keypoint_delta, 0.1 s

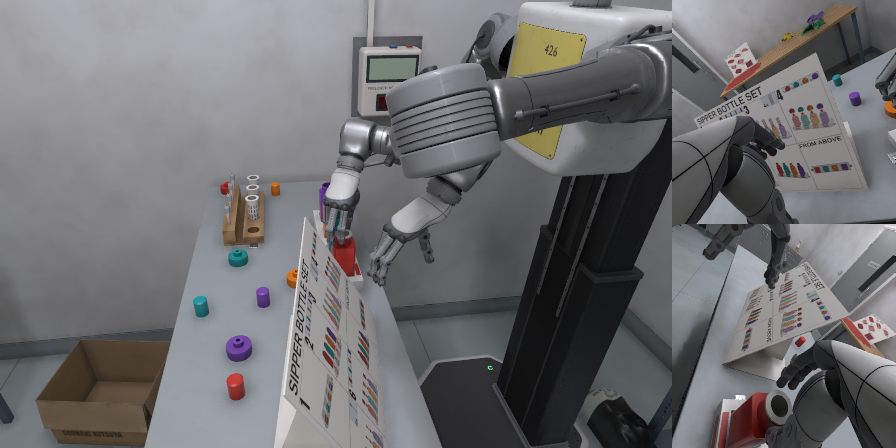R 20 545 879, -4 100 -2, -38 -4 -92, 54, tips 13 18 134, 26 83 135, 7 93 136, -11 43 70. L 129 489 674, 0 100 0, 89 0 46, 104, tips 9 10 133, 25 -112 135, 6 -113 135, -11 -113 131. Base. Camera 696, 0 51 86, 100 -1 0

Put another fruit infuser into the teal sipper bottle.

R501499500497500496501501504t500501500i500500500m500492500r500500501 L500500500t500500500m500500500r500500500 B500500500
